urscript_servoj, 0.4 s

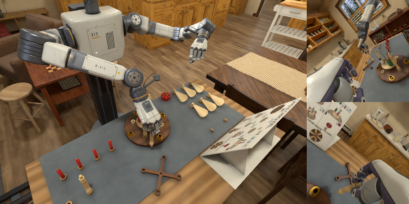R joints 111 20 -123 86 73 -53 76, 670 -80 189, 1 -2 -100, 100 0 1, 10, tips 15 33 124, 24 56 125, 7 59 125, -10 43 56, -22 42 51. L joints 36 65 -13 102 113 -70 -40, 517 295 290, 19 -36 -91, -43 81 -41, 18, tips 17 -24 107, 17 -70 108, 7 -44 74, -10 -40 66, -21 -39 59. Torso joints 709. Base. Camera 1019 -356 746, -57 46 -68, 61 79 2
servoj([1.9416, 0.3499, -2.1472, 1.4974, 1.2787, -0.9165, 1.3249]) # right
rq_move(229) # right
set_thumb([0.015, 0.033, 0.124]) # right
set_index([0.024, 0.056, 0.125]) # right
set_middle([0.007, 0.059, 0.125]) # right
set_ring([-0.010, 0.043, 0.056]) # right
set_little([-0.022, 0.042, 0.051]) # right
servoj([0.6237, 1.1303, -0.2223, 1.7882, 1.9680, -1.2304, -0.6896]) # left
rq_move(208) # left
set_thumb([0.017, -0.024, 0.107]) # left
set_index([0.017, -0.070, 0.108]) # left
set_middle([0.007, -0.044, 0.074]) # left
set_ring([-0.010, -0.040, 0.066]) # left
set_little([-0.021, -0.039, 0.059]) # left
set_torso([0.709])
set_base([0.000, 0.000, 0.0000])

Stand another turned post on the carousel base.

servoj([1.9318, 0.2049, -2.0677, 1.5834, 1.2263, -1.0580, 1.5390]) # right
rq_move(255) # right
set_thumb([0.016, 0.042, 0.121]) # right
set_index([0.023, 0.051, 0.123]) # right
set_middle([0.006, 0.053, 0.123]) # right
set_ring([-0.011, 0.043, 0.056]) # right
set_little([-0.021, 0.041, 0.052]) # right
servoj([0.6212, 1.1297, -0.2223, 1.7887, 1.9671, -1.2284, -0.6907]) # left
rq_move(207) # left
set_index([0.016, -0.070, 0.107]) # left
set_middle([0.007, -0.044, 0.073]) # left
set_torso([0.710])
